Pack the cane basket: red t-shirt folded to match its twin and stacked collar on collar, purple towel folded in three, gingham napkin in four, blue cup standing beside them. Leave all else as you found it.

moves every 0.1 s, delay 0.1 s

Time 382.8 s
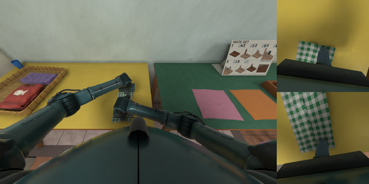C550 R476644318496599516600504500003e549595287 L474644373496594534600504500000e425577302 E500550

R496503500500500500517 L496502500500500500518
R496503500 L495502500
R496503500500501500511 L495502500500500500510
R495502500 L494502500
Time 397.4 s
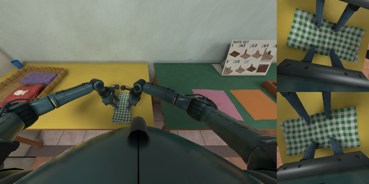C550 R479644343462593500500500600047e560581300 L458641344537593500500500400048e393572287 E500550

L496488501
hold
L500500500
hold
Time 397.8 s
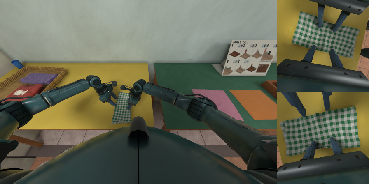C550 R479644343462593500500500600047e560582300 L456636345538593500500501400048e391570286 E500550

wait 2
R500502499
R500502496
R500502493
R501502491
R501502491
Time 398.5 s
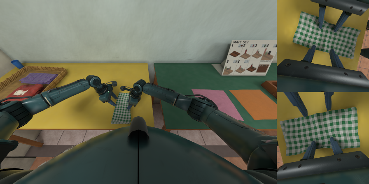C550 R479644341462593500500500600047e561582299 L456636345538593500500501400048e391570286 E500550

R500502491
R500502491
R500502490
R500502491
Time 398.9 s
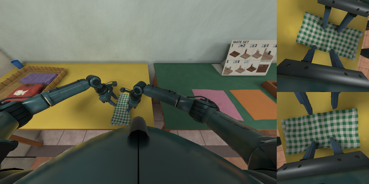C550 R479644338462593501500499600047e562583298 L456636345538593500500501400048e391570286 E500550

hold
hold
hold
R501502497
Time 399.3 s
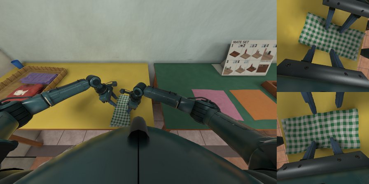C550 R479644336462593501500499600047e563583298 L456636345538593500500501400048e391570286 E500550

R501502494500499500500
R500502491500498500500
R500502490
R500502490500498499500
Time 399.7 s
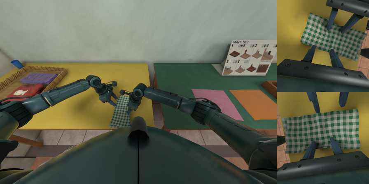C550 R479644334462592500499499600047e564584297 L456636345538593500500501400048e391570286 E500550

R500502491
R501502491500498500500
R501502490
R501502491500498500500
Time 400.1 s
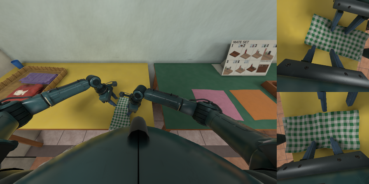C550 R479644330462593499496499600047e566585296 L456636345538593500500501400048e391570286 E500550

R500502491
R500502491
R500502490500498500500
R500502492
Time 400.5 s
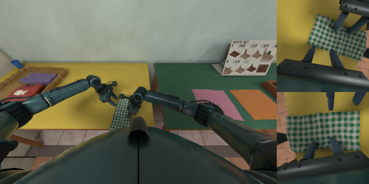C550 R479644326462592499494499600047e567586295 L456636345538593500500501400048e391570286 E500550

hold
hold
hold
hold
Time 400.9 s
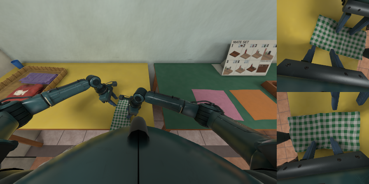C550 R479644326462592498493499600047e568586295 L456636345538593500500501400048e391570286 E500550

hold
hold
hold
R499496499
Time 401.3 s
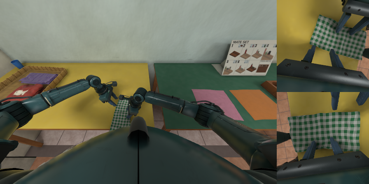C550 R479644326462592498493499600047e568586295 L456636345538593500500501400048e391570286 E500550

R499490498500500499503
R500480497
R504474496500500500503
R505472495
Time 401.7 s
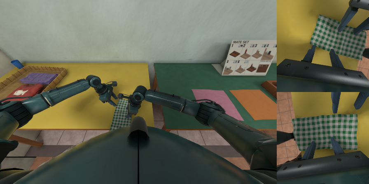C550 R479638324463593498493499600052e568584296 L456636345538593500500500400048e391570286 E500550

R504474494
R502484496
hold
R500500500
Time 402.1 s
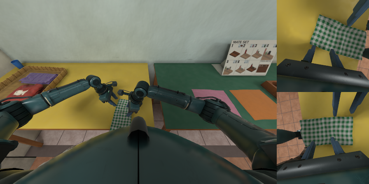C550 R481630323462593498493499600052e572582297 L456636345538593500500501400048e391570286 E500550

hold
R500500500
B496504500
B488510500
B480518500
B473525500
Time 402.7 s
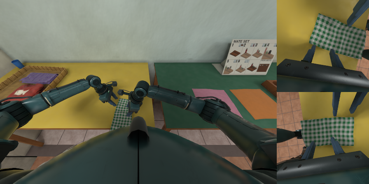C550 R480630322462593498493499600052e570582296 L456636344537593500500500400048e389570285 E500550

B467530499
B464532499
B462533500
B463533500
